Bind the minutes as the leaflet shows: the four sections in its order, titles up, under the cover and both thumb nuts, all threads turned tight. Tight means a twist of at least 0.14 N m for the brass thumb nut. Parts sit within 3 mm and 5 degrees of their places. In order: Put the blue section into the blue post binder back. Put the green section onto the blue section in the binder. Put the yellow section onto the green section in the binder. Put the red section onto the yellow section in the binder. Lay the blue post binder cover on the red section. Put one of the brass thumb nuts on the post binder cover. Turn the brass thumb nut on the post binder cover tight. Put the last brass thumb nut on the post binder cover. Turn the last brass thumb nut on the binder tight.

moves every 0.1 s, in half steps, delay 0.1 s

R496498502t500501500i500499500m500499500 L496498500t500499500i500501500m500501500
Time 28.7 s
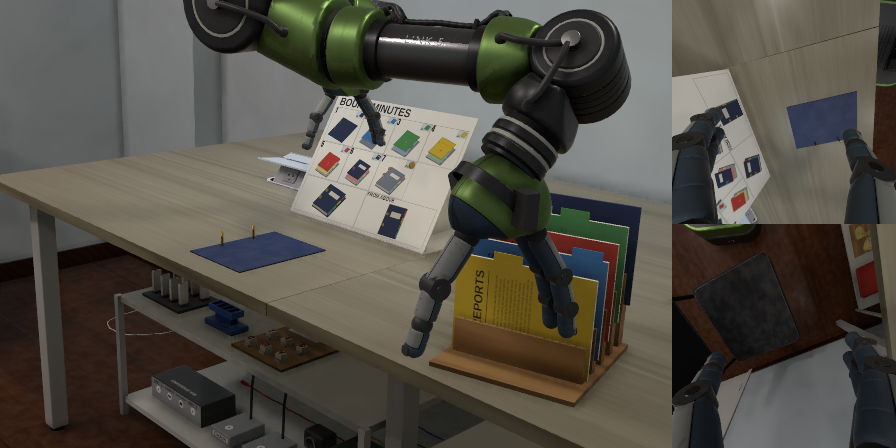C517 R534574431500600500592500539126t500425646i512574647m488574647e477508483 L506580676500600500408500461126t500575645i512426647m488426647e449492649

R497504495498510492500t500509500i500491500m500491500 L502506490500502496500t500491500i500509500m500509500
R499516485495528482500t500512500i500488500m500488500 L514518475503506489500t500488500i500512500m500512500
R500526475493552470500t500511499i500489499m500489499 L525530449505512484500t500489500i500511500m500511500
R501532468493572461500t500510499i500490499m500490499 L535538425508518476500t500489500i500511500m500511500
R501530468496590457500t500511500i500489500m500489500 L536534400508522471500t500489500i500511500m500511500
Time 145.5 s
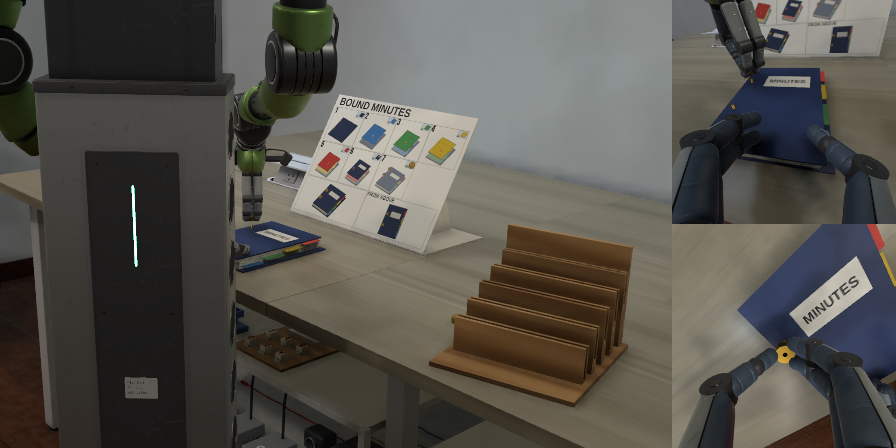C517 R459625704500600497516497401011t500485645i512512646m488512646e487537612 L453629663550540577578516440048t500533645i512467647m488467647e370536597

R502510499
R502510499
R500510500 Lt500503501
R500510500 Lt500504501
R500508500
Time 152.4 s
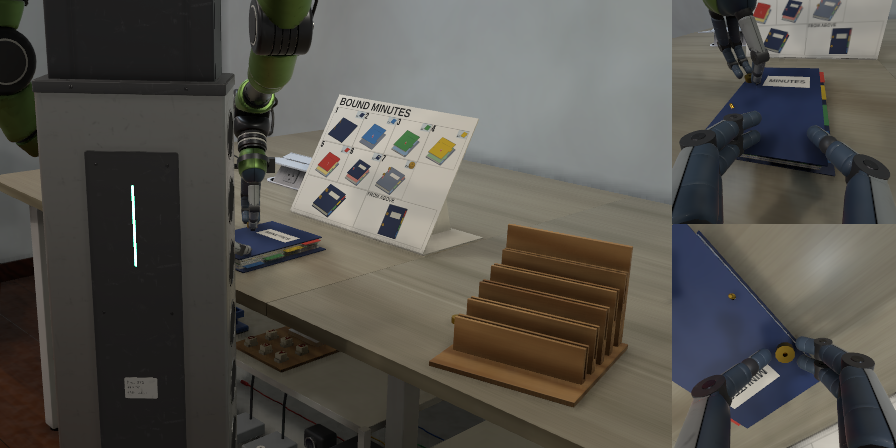C517 R459628703497600503462496593027t500477645i512521646m488521647e476525648 L453629664551540576579515440050t500534645i512467647m488467647e370536597

R504498500501334497500
R504500500503336496500
R503498501503336496500
R503498501503334496500
R504498503503334496500
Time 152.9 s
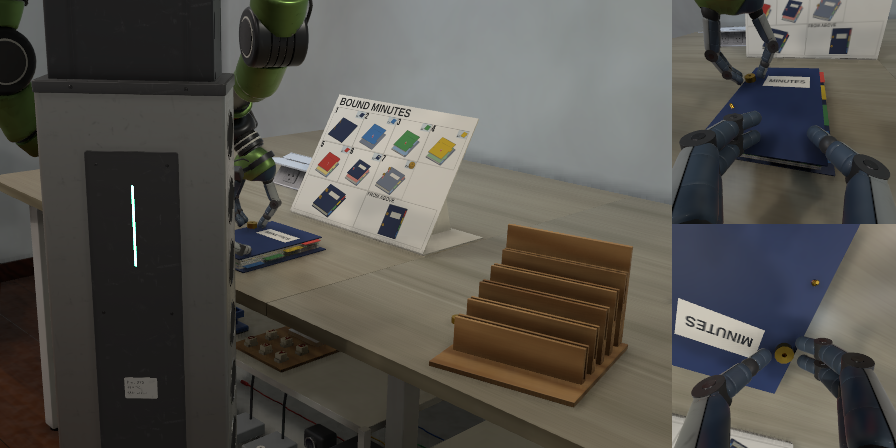C517 R459628703496600499400496496027t500477645i512521646m488522647e475531635 L453629664551540576579515440050t500534645i512467647m488467647e370536597

R503498501504334498500
R502498504504334498500
R501498502504336500500
R501498502504344500500
R501498502507360501500 Lt500507502
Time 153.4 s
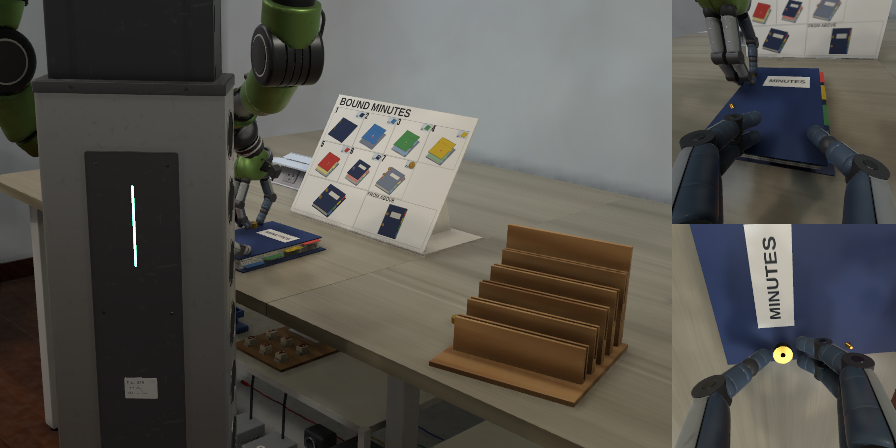C517 R460628703499600494457494410027t500477645i512521646m488522647e483536619 L453629664551540576579515440050t500534645i512467647m488467647e371536597

R499496503505378502500
R500496504506394503500
R500496504505426502500 Lt500508501
R503498505505458502500
hold
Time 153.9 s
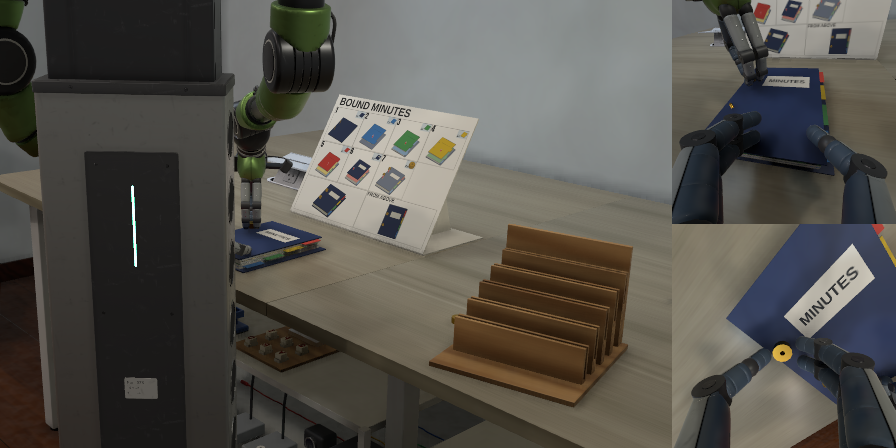C517 R459628703500600497511497401027t500477645i512521646m488522647e486536613 L453629663551540576579515440050t500534646i512467647m488467647e370536597

hold
Lt500508500
hold
Rt500504500i500497500m500496500
R500502500t500505500i500496500m500495500
R500506500500502500500t500505500i500496500m500495500
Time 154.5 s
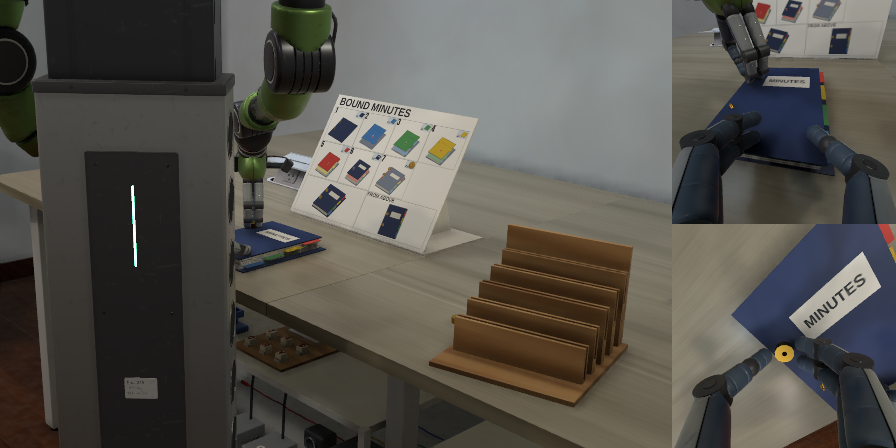C517 R460628704500600497514497401022t500480645i512519646m488519647e486536613 L453629664551540576579515440050t500534645i512467647m488467647e371536597

Rt500505500i500496500m500495500
R502504499500506500500t500502500i500496500m500496500
R502502499500524500500t500502499i500499500m500499500
R503502496500546500500t500511495i500493497m500493497
R503500496500574500500t500519491i500488495m500487494
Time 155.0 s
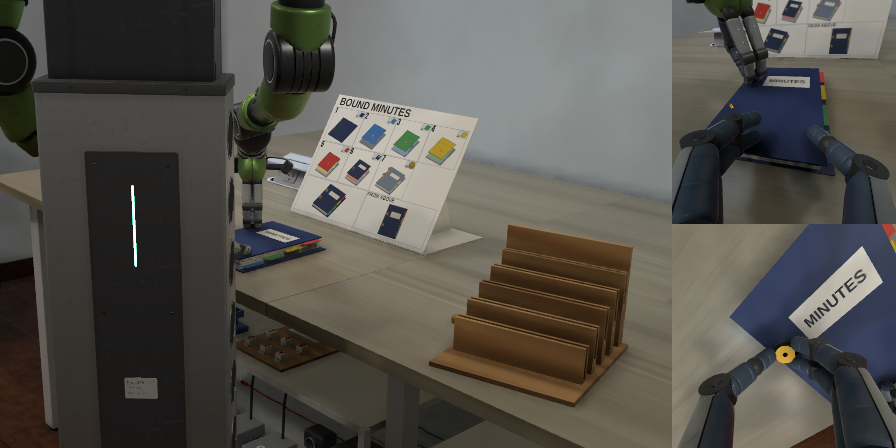C517 R459629704500600497504497400014t500484645i512515646m488515646e486536614 L453629664551540576579515440050t500534645i512467647m488467647e371536597

R504500498500598500500t500520490i500486494m500485493
R504500498500618500500t500522489i500486494m500486494
R504498498500638500500t500522489
R503498496501652497500t500522489i500486494m500486494
R503498496501660497500
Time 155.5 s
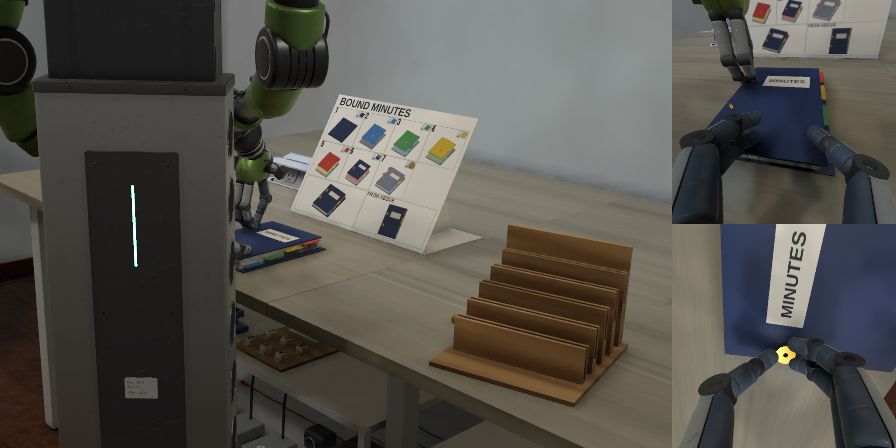C517 R460629704496600498425496434010t500485644i512513645m488512645e482535621 L453629664551540576579515440050t500534645i512467647m488467647e370536597

R502498495500664496500t500523489m500485494
R502498495499664498500i500485494
R500496496497666499500
R500496496497666499500t500522489
R498496496496666500500
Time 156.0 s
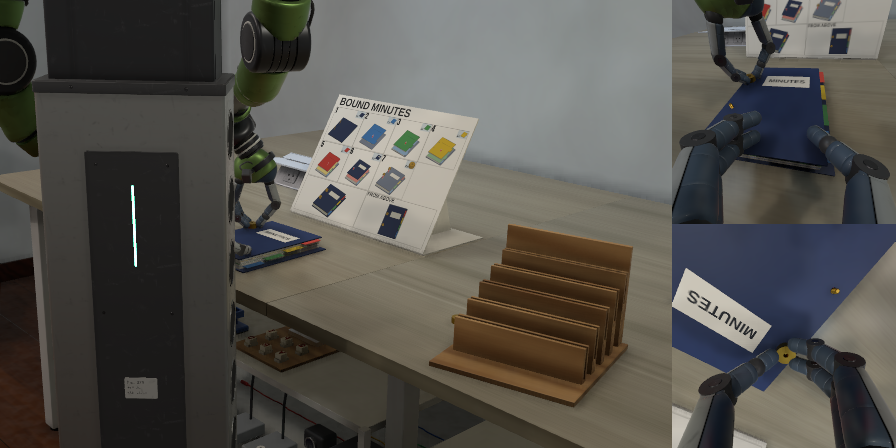C517 R460629703496600502404496528010t500486644i512513645m488512645e475529638 L453629664551540576579515440050t500534645i512467647m488467647e371536597

R498496496496666500500
R498496496496666500500
R497496499496666500500
R497496499496666502500t500521490i500486494m500486494
R497496499496666502500
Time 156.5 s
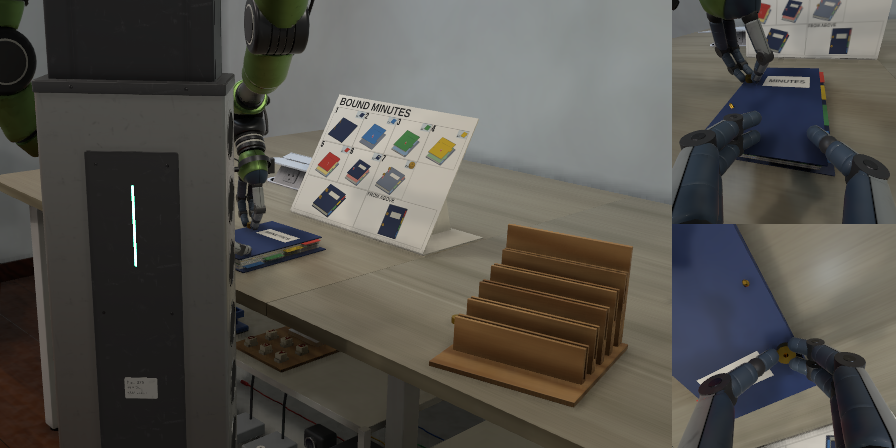C517 R460629703500600504482496598010t500486644i512513645m488512645e476525649 L453629664551540576579515440050t500534645i512467647m488467647e371536597

R498498501499666503500
R498498501499666503500
R499496503499666503500
R499496503500666504500 Lt500507501
R499496503500666504500
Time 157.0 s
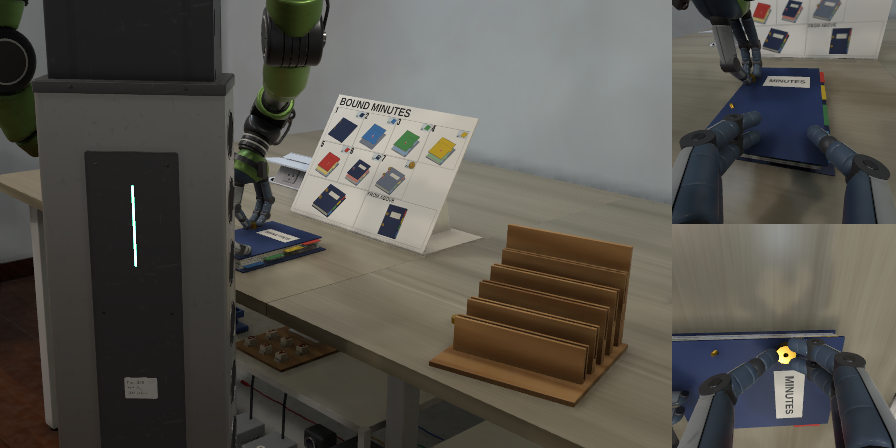C517 R459629703504600502580496560010t500486644i512513645m488512645e483530638 L453629664551540576579515440050t500534645i512467647m488467647e371536597

R499496503502668504500
R501496502502666504500
R501496502502664504500
R501496502502656504500
R500496500504640503500
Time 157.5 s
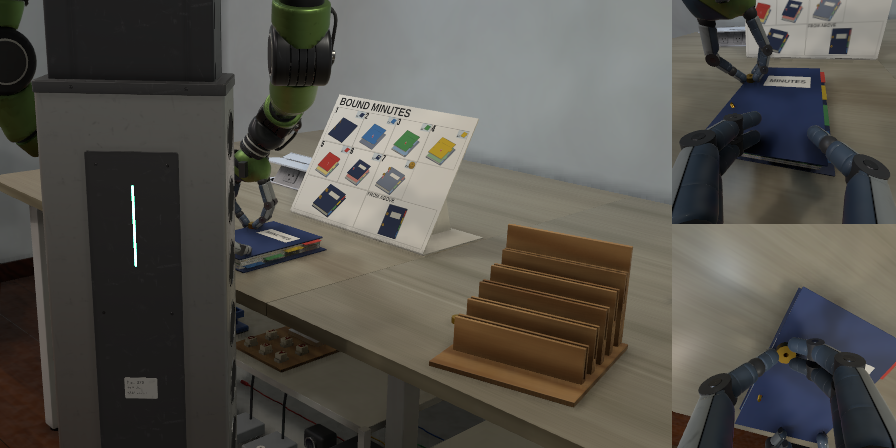C517 R460629704504600497584495447010t500486644i512513645m488512645e486535620 L453629664551540576579515440051t500535645i512467647m488467647e371536597

R500496500504622503500
R499496498505606502500
R499496498505576502500
hold
hold
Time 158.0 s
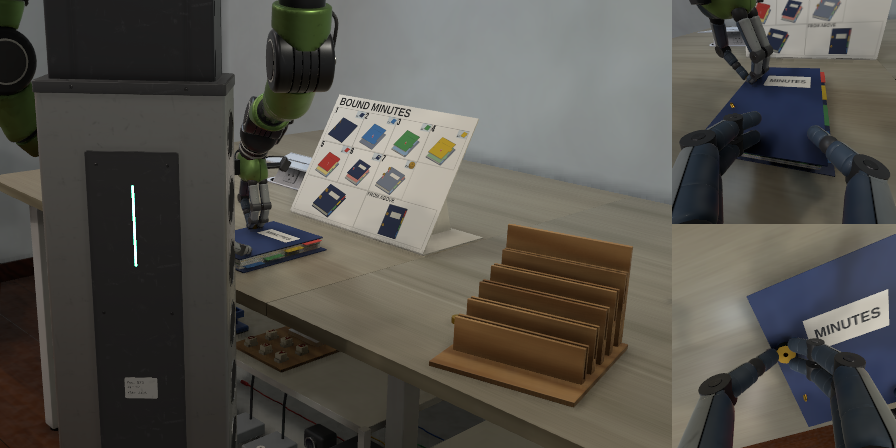C517 R460629704501600497543497410010t500486644i512513645m488512645e487536614 L453629664551540576579515440051t500535645i512467647m488467647e370536597

Rt500520491 Lt500506502
hold
hold
R499494498t500516493i500488495m500489495
R499492498500494500500t500506498i500496499m500496499 Lt500507501
R499492498500476500500t500499500i500501500m500501500 Lt500507500
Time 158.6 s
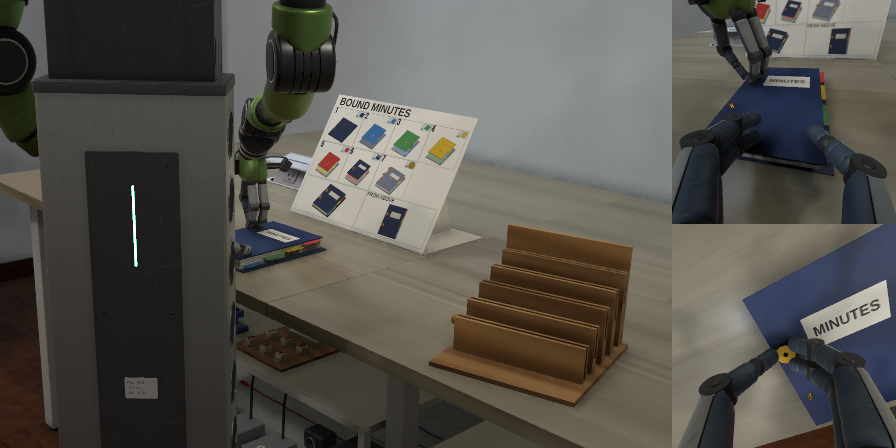C517 R460629704501600497542497409012t500485645i512514646m488512646e487536613 L453629663551540576579515440050t500534646i512467647m488467647e370536597

R499494498500452500500t500498500i500502500m500502500
R499494498500422500500t500498500i500503500m500503500
R499496498501400502500t500498500i500503500m500504500
R500498500501382502500t500498499
R498498501500364504500
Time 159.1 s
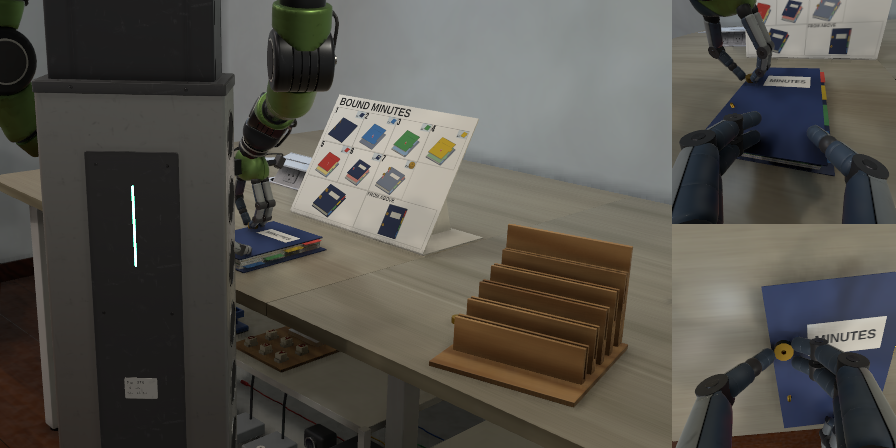C517 R460628703504600498585496447020t500481644i512518646m488517646e487536617 L453629663551540576579515440050t500534646i512467647m488467647e371536597

R498498501501350502500t500499500i500502500m500503500
R498498501499340503500t500498501i500502500m500503501
R498498501499336503500t500498501i500503500m500503501
R500496500499336503500t500498501m500503501
R501496497498336501500i500502501
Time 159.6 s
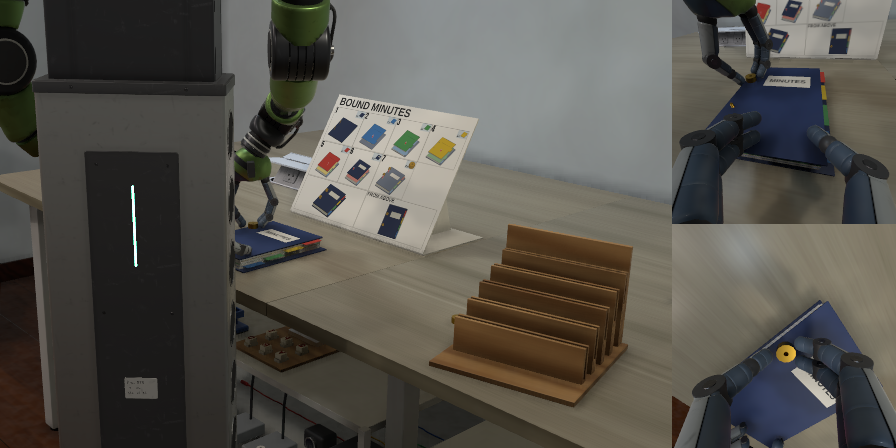C517 R459628703503600503587496549025t500478645i512521646m488520646e485532633 L453629664551540576579515440050t500534646i512467647m488467647e371536597

R503496496498336501500 Lt500506500
R503498496497334499500
R504498498496334497500
R504498498496334497500
R504496498498336496500
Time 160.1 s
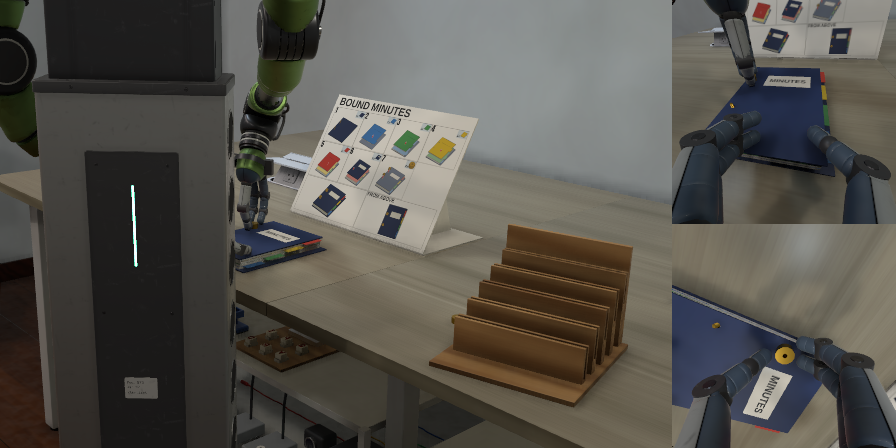C517 R459628703499600504506496600027t500478645i512522647m488521647e478525648 L453629664551540576579515440051t500535645i512467647m488467647e371536597

R504496498498336496500
R504498498501334497500 Lt500505501m500501500
R504498500501334497500
R504500500501334497500
R503498501503334496500
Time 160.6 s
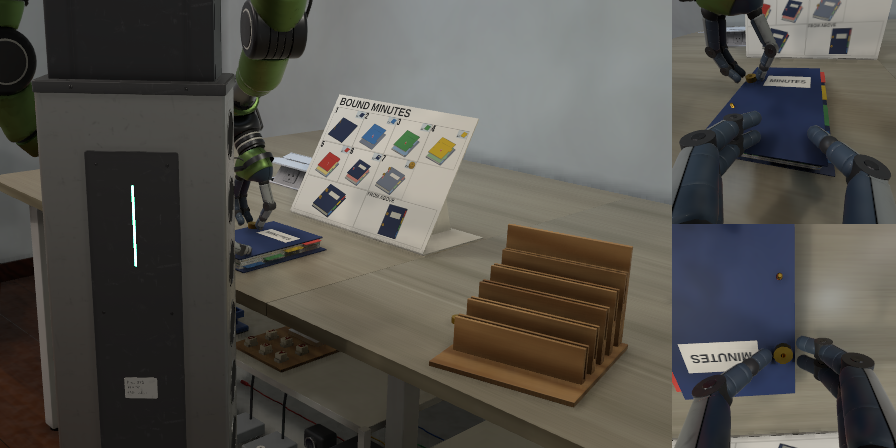C517 R460628703496600501408496540027t500478645i512522647m488521647e474528642 L453629664551540576579515440050t500535645i512467647m488467647e371536597

R503498501503334496500 Lt500505502
R503498501504334498500
R501498502504334498500
R501498502504336498500
R501498502504338500500
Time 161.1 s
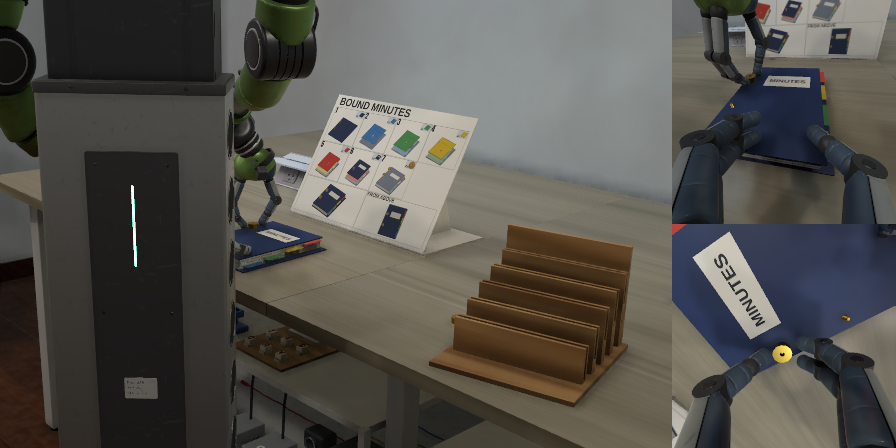C517 R460628703497600496417495444027t500478645i512522647m488521647e479534625 L453629663551540576579515440050t500534646i512467647m488467647e371536597

R501498502504344500500
R501498502505360502500 Lt500505500
R500498504505376502500
R500498504506394503500
R500498504505426502500
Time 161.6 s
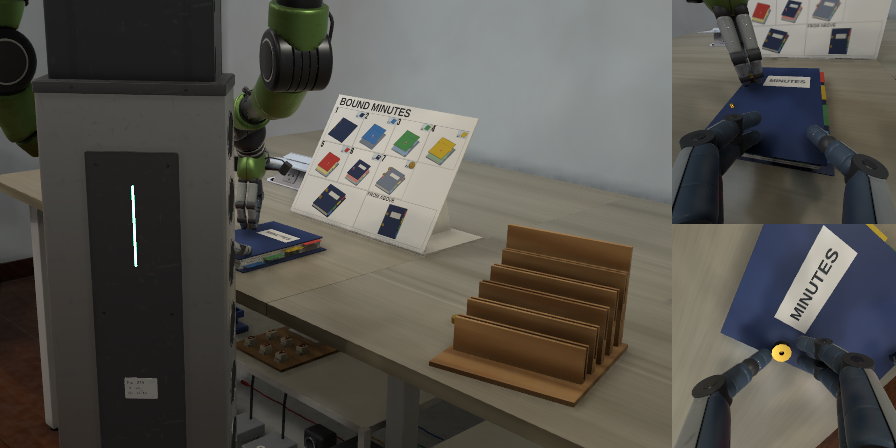C517 R459628703500600495502495400027t500478645i512522647m488521647e485536614 L453629663551540576579515440050t500534646i512467647m488467647e371536597

R500496504505458502500
hold
hold
R502500499
Lt500506501
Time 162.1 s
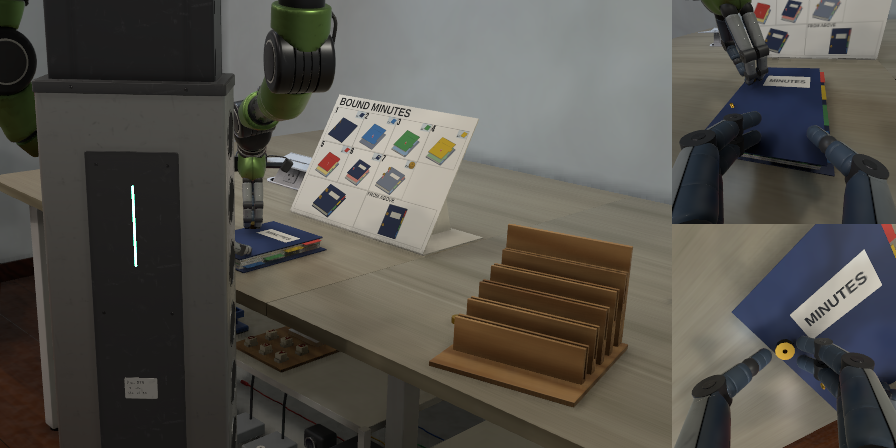C517 R459628704500600497514497401027t500478645i512522647m488521647e486536613 L453629663551540576579515440050t500534646i512467647m488467647e371536597

hold
Rt500504500i500495500m500496500
R502504499t500505500i500494500m500495500
R502506499500502500500t500505500i500494500m500495500
Rt500505500i500494500m500495500
R500504500500508500500t500504499i500496499m500497499
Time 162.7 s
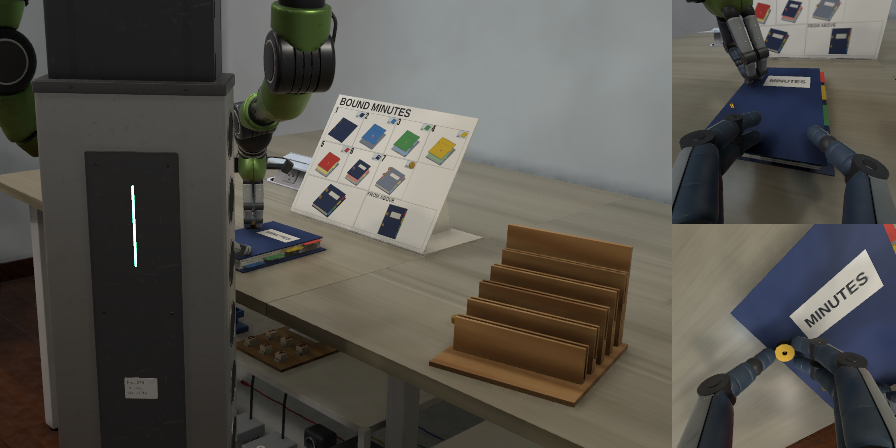C517 R460629704500600497513497401016t500483646i512516647m488516647e486536613 L453629663551540576579515440050t500534646i512467647m488467647e371536597

R500502500500524500500t500512495i500490496m500491497
R502502499500546500500t500518491i500485493m500487494
R502500499500574500500t500515493i500487495m500490496
R501500497500598500500t500517493i500486494m500489496
R501500497500618500500t500517492i500485494 Lt500505500
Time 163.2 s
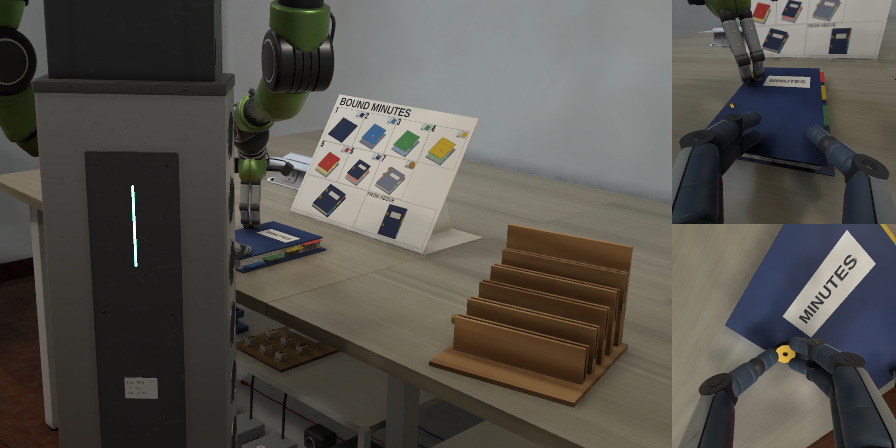C517 R460629704499600496481496402011t500485644i512514646m488511645e485536615 L453629663551540576579515440050t500534646i512467647m488467647e371536597

R503500496502638499500
R503498496501652497500 Lm500499500
R503498496501660497500i500487495m500491496
R503498496498664496500
R500498496498666496500
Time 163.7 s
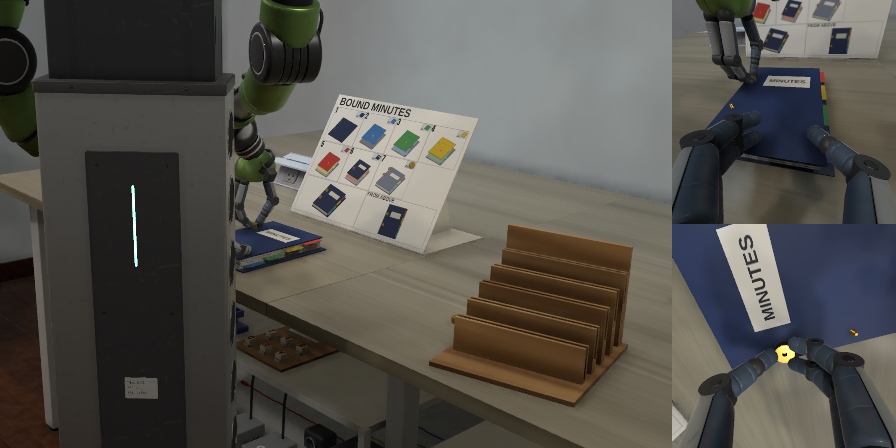C517 R460629704496600500404496473010t500485644i512513646m488511645e478533628 L453629664551540576579515440050t500534645i512467647m488467647e371536597

R500498496498666496500
R499498494497666499500 Lt500506501
R499498494497666499500
R497498495496666500500
R497498495496666500500 Lt500506502
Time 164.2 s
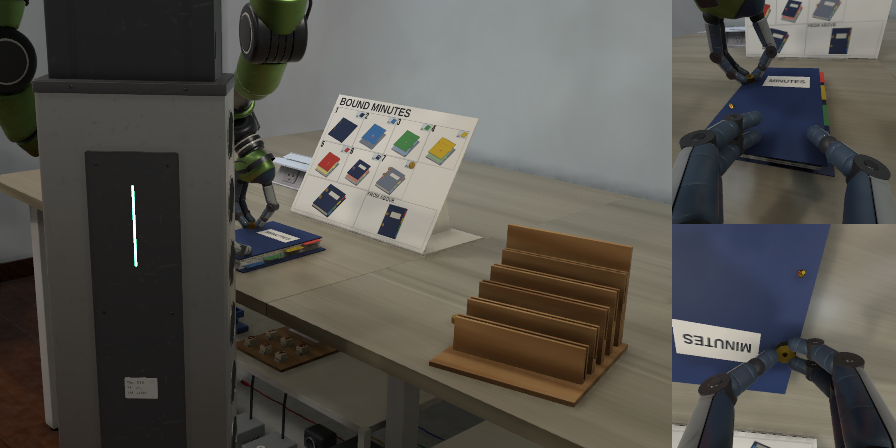C517 R460629703498600504433496574010t500485644i512513646m488511645e474526645 L453629664551540576579515440050t500534645i512467647m488467647e371536597

R496498497496666500500
R496498497496666502500
R495498498496666502500i500486494m500489495
R496498500499666503500
R496498500499666503500
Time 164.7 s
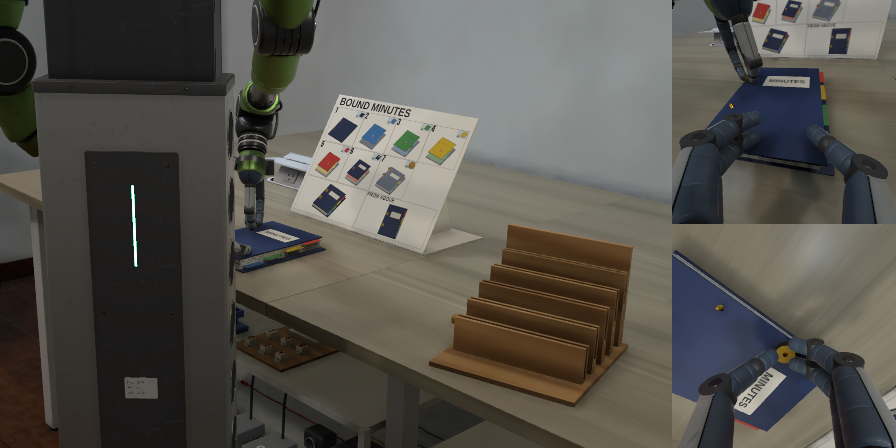C517 R460629703502600503527496596010t500485644i512513646m488511645e479526647 L453629663551540576579515440050t500534646i512467647m488467647e370536597

R496498502499666503500
R496498502500666504500t500518492
R497498504500666504500
R499498503502666504500 Lt500506500
R499498503501664502500m500488495
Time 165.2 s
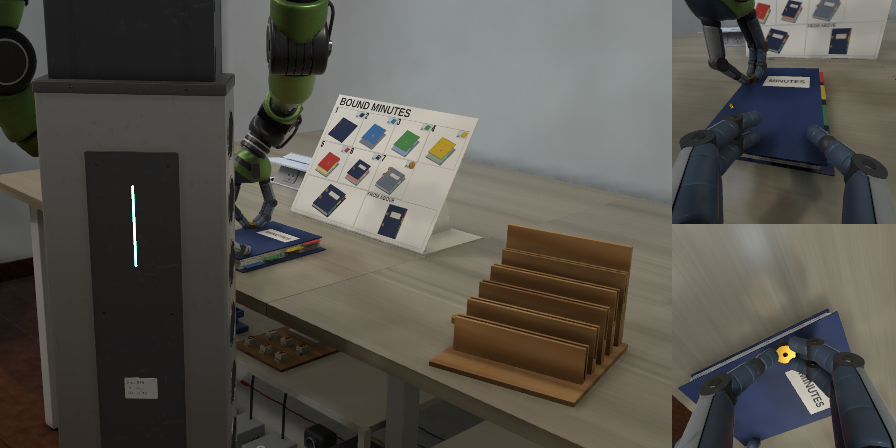C517 R459629703504600500600496507010t500485644i512513646m488512645e485533631 L453629663551540576579515440050t500534646i512467647m488467647e371536597

R501498502501662502500
R501498502501654502500
R501498502504638503500
R501498502503620501500
R501498502504604500500
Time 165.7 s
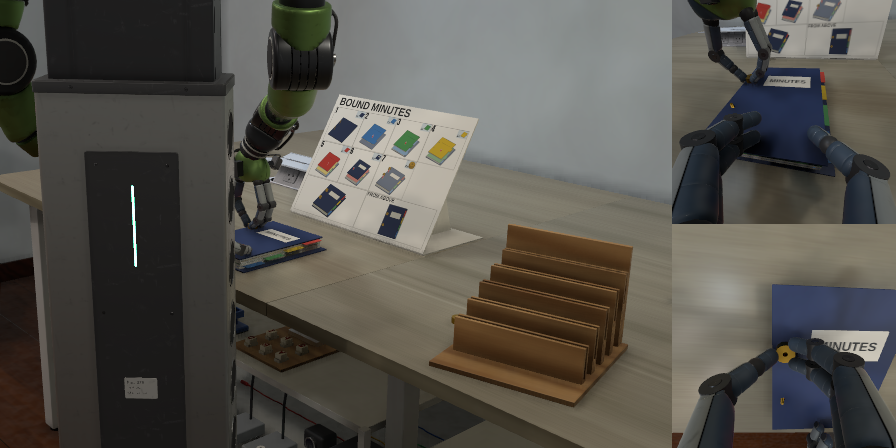C517 R459629704502600496568496427010t500485644i512513646m488511645e487536616 L453629664551540576579515440051t500535645i512467647m488467647e371536597

R500498500504574500500t500516494i500487495m500490496
Rt500512496i500490497m500493498
R500498500503518501500i500490496m500493497
Rt500511496m500493497 Lt500505501
Rt500510496i500490496m500493497
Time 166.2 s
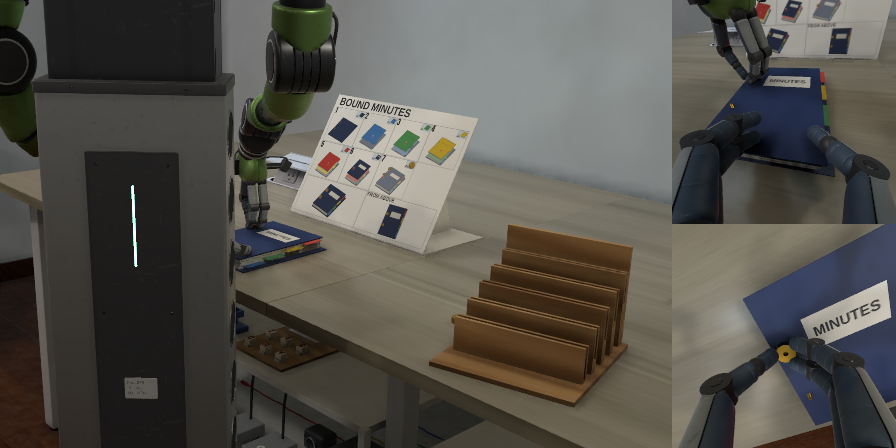C517 R460629704501600498541498409011t500486644i512514647m488512646e487536613 L453629664551540576579515440050t500534645i512467647m488467647e371536597

hold
Rt500507497i500492497m500495498
R500496500t500503499i500497499m500498499
R502492499500496500500t500499500i500501500m500501500
R501492497500478500500t500498500i500502500m500502500
R501494497500454500500t500497500i500503500m500503500
R499498498500424500500t500496500i500504500m500504500 Lt500505501
